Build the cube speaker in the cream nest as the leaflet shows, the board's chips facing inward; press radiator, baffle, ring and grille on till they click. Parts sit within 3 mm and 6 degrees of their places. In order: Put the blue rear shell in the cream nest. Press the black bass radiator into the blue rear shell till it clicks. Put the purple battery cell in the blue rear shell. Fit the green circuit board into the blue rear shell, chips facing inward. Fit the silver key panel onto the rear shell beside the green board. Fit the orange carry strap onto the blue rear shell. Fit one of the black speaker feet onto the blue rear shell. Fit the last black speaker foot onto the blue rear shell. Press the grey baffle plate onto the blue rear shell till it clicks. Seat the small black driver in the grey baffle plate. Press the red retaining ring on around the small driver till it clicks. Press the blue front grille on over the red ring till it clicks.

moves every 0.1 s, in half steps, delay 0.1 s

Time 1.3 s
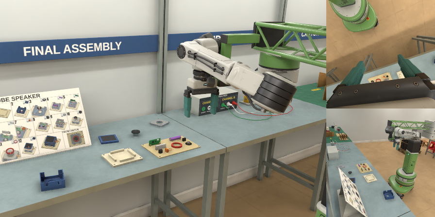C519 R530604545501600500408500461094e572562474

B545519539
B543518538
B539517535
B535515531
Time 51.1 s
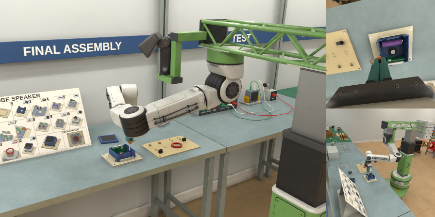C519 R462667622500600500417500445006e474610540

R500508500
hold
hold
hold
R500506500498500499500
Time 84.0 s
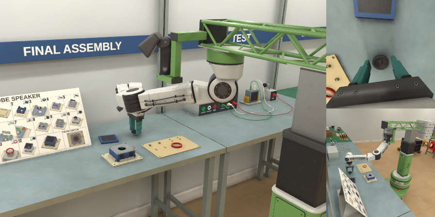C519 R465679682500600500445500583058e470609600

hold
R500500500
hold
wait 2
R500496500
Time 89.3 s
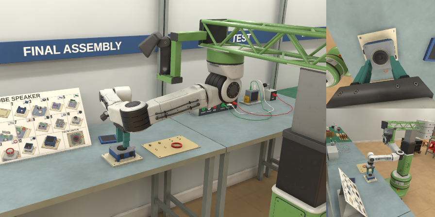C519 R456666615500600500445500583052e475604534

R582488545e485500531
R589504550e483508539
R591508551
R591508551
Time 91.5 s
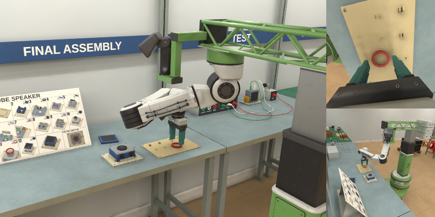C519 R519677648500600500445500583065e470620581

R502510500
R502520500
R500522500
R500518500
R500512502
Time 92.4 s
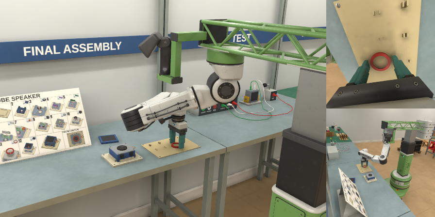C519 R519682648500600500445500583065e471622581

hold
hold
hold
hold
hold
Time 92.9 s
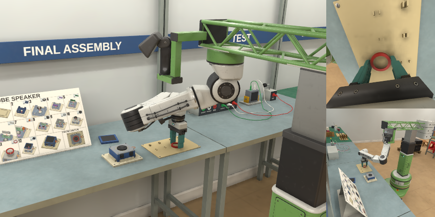C519 R519682648500600500445500583055e471622581

R500494500
R500476498
R495456497
R478442487
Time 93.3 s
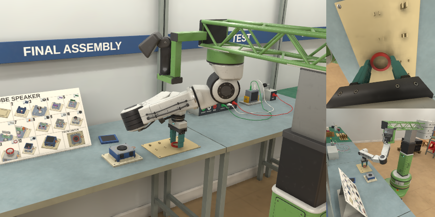C519 R519680648500600500445500583055e471621581

R454438474
R430452460e485452425
R414470452
R404482448
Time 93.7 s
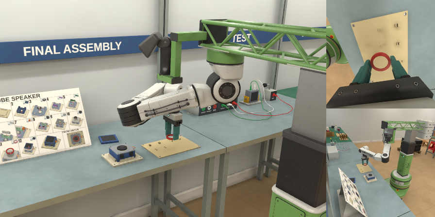C519 R510669643500600500445500584055e468613572

R404484448
R404484446
R404482448
R404482448
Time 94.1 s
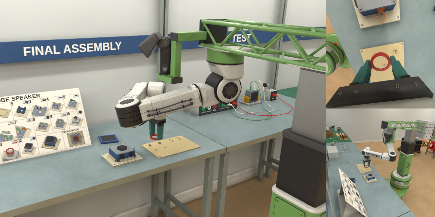C519 R490665633500600500445500584055e469607553

R404484448e517474436
R404484446e516472449
R406484447e515476455
R418494455e514488466
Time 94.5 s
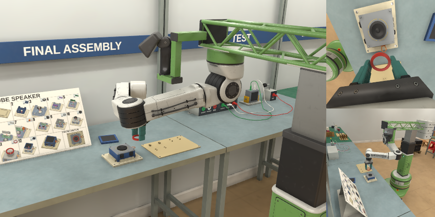C519 R470662622500600500445500583055e473602540

R435506465e510498481
R459520477e507506488
R476528487
R490530494
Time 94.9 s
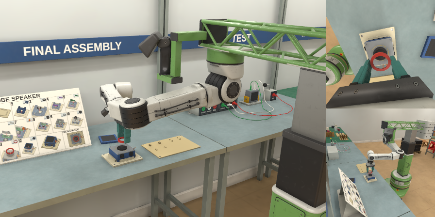C519 R456662615500600500445500583055e475601534

R495526497
R500518498
R500508500
hold
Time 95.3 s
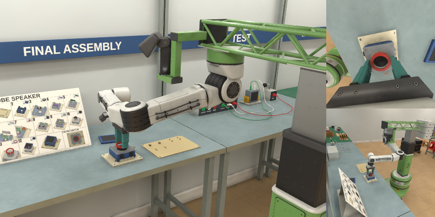C519 R454668614500600500445500583055e476604534

hold
hold
R500504500
R500510502
R500512502
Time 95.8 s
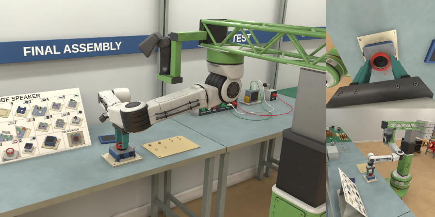C519 R454669614500600500445500583055e476604534

R500512500
R500510500
R500512500
R502512500
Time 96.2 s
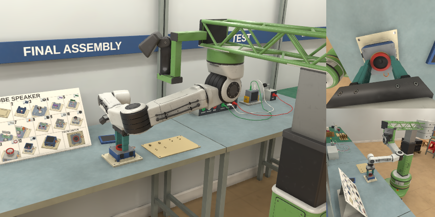C519 R454671614500600500445500583055e476606535

R502516500
R502522500
R502526500
R500528500
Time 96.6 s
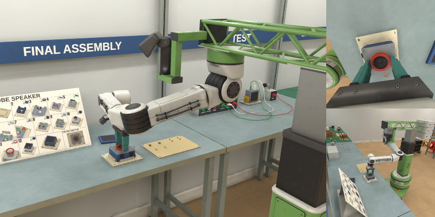C519 R454671614500600500445500583055e476606535

R500530500
R500532500
hold
hold
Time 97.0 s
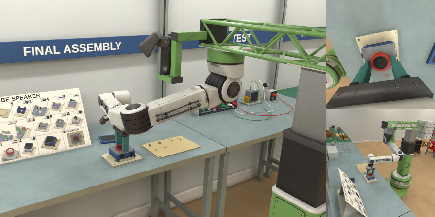C519 R454672614500600500445500583055e476606535

hold
hold
hold
hold
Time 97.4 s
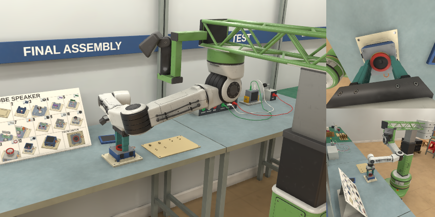C519 R454672614500600500445500584055e476606535

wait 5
R500522500
R500514500
R500506500
R500500500500500500510
R500500500500500500507
hold
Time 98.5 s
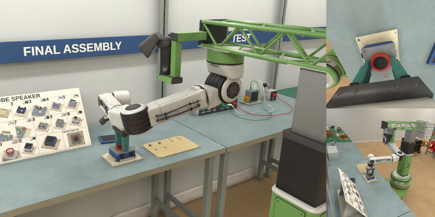C519 R454672614500600500445500584055e476606535

hold
hold
hold
R502496501
R500480502
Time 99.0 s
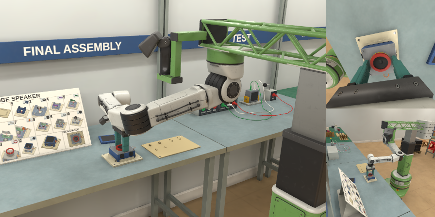C519 R454672614500600500445500583062e476606535

R496462509500498500532
R485460531500482500500e480474528
R474472554500462500500
R466490570500448500500
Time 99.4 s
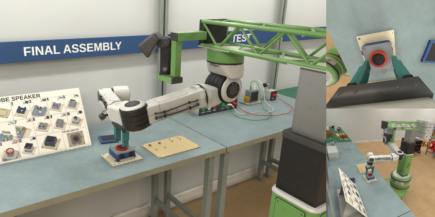C519 R453666617500600500441500581062e474603537

R463506575500440500500
R464512577500438500500
R464512577500438500500
R464512577500440502500e482502585
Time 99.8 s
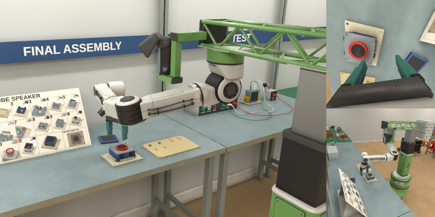C519 R446666632500600500414501550086e469604553

R462514578500440502500
R462512578500438502500
R463512575500438500500
R465514575500440500500
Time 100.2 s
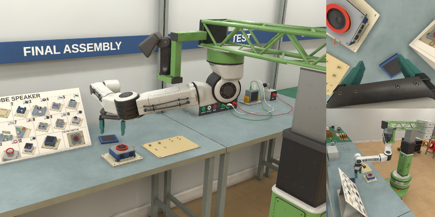C519 R438668648500600499400500508094e466605571

R466520570500444502500
R474528554500460502500
R484534533500478502500
R491534515
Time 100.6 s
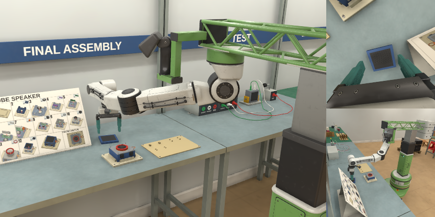C519 R432672663500600499405500470094e467607589

R497532505
R499520502
R500508500500500500500
R500502500
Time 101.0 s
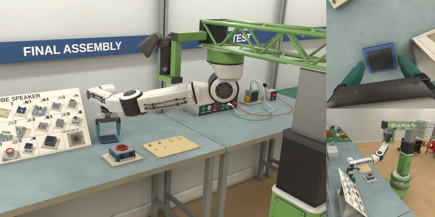C519 R431679665500600499406500467094e469610592

Re498494500
hold
hold
hold
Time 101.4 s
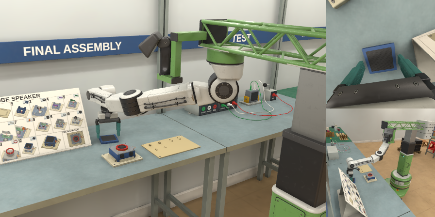C519 R431679665500600499406500467094e469609593

R500508500502498501500
R500516500
R500520500
R500518502
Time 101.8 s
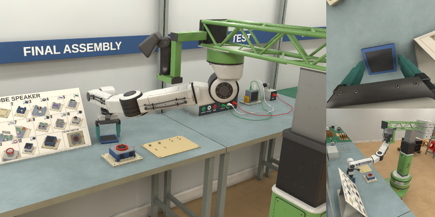C519 R431681665500600500406500466094e469610592

R500512500
R500506500
hold
hold
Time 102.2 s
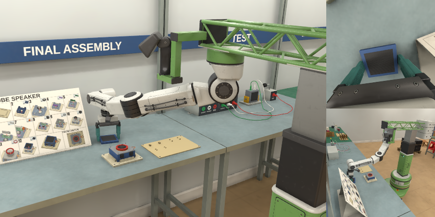C519 R431684665500600500406500466094e469612593

R500498498500500500484
hold
hold
hold
hold
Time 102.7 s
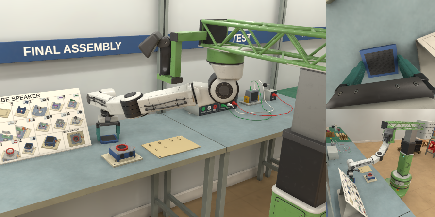C519 R431683665500600500406500466089e469612593

hold
R500496500
R500478500
R501456498
R509436485500498500500
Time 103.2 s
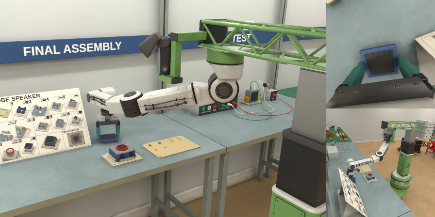C519 R430681665500600500406500466089e469611592

R518430466500496500500
R528442439500492500500e488478419
R539462416500488498500e494488396
R546474404500486498500e503498388
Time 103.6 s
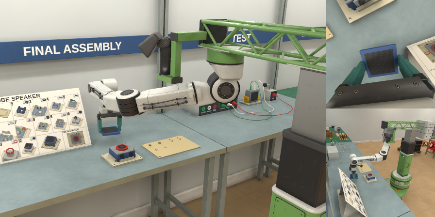C519 R435668656499600500407499462089e466606582

R547476401500486498500e509500390
R550476403500486498500
R548476403500486498500
R548476403500486498500
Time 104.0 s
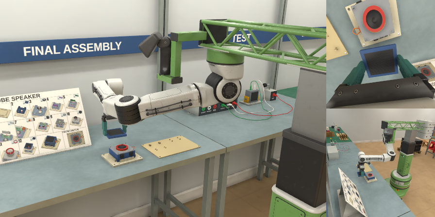C519 R444663636499600501412499453089e468606559

R546480406500486498500e532500407
R538490422500488498500e530498424
R528504441498492499500
R518520465
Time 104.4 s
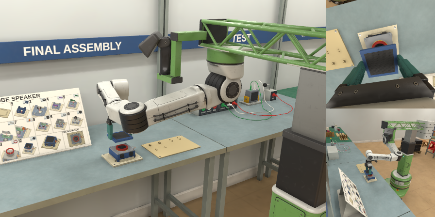C519 R452660618499600500416500445089e474606539

R510530481500498498500
R504532493
R501528498
R500518500
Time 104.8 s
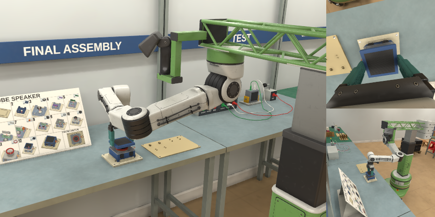C519 R454666614500600500417500444089e477610535

R500508500
hold
hold
R500506500
R500512500500502502500
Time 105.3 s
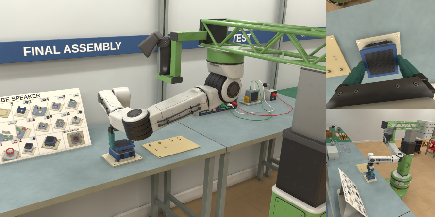C519 R454668614500600500417500444089e477611535

R500514500
R500512500
R500512500
R500510500
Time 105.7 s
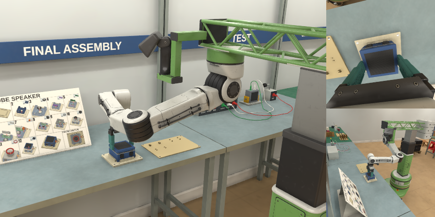C519 R454671614499600500417499445089e478613535

R500512500
R500518500
R500522500
R500526500
R500530500
R500532500
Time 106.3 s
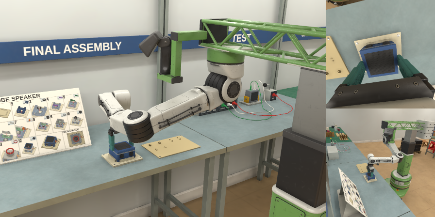C519 R454671614500600500417500445089e478613535

R500534500
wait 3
R500536500
R500540500
hold
hold
R500530500
R500520500e499500502
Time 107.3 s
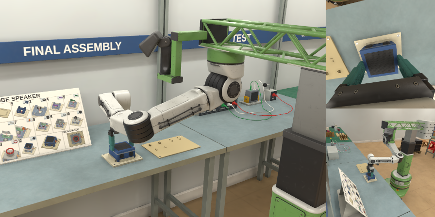C519 R454671614500600500417500445089e478613535

R500510500e498496500
R500502500498500500510
R500500500
hold
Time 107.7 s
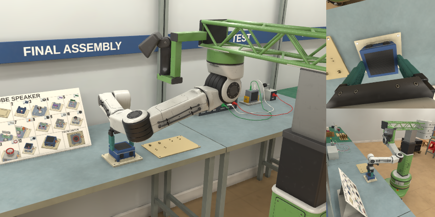C519 R454671614500600500417500445089e478612535

hold
R500496502
R500482500
R500466500
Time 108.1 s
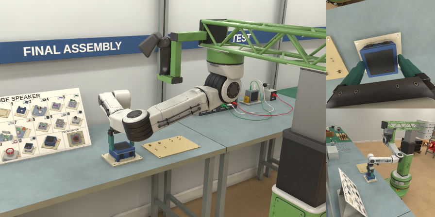C519 R454670614499600499417499445094e478612535

R501450498
R504438493
R512432483
R520434472
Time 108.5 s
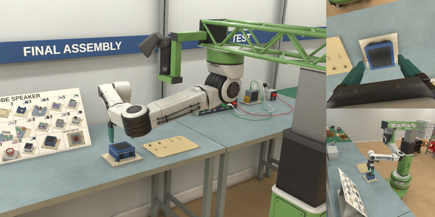C519 R455659613499600499417499445094e477608534

R524438465e513466462
R526442463e515464461
R521454468e513458468
R515468480e508450475
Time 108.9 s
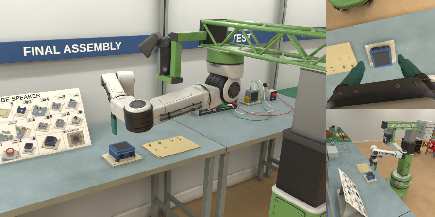C519 R459647606499600500417499445094e479601527

R510484489e506466482
R505494495
hold
hold
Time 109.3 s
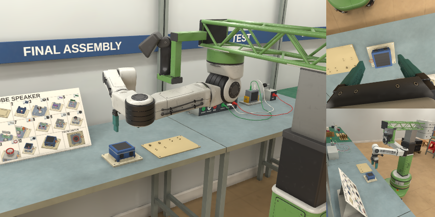C519 R461644604499600499417499445094e480594524

hold
hold
hold
hold
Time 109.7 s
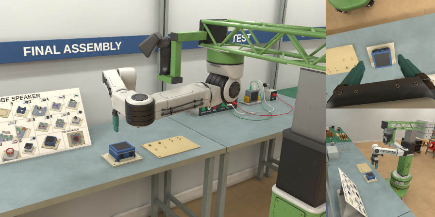C519 R461644603499600499417499445094e480594524

hold
hold
hold
hold
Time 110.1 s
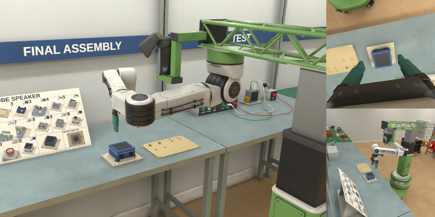C519 R461644603499600499417499445094e480594524

done
